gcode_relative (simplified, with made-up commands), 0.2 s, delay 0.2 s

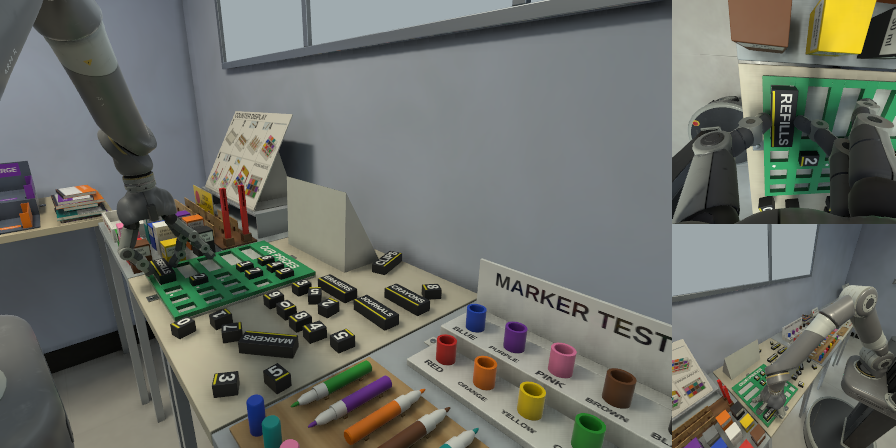R 424 446 898, 8 4 -100, 99 -12 8, 29, tips 0 -28 175, 30 102 174, 0 24 178, -30 101 174. Base. Camera 152 -437 1253, 64 70 -32, 73 -68 -3

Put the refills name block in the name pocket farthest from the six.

G91 G1 X0.5 Y1.0 Z-2.3 A-1.5 B0.2 C0.0 S14.7
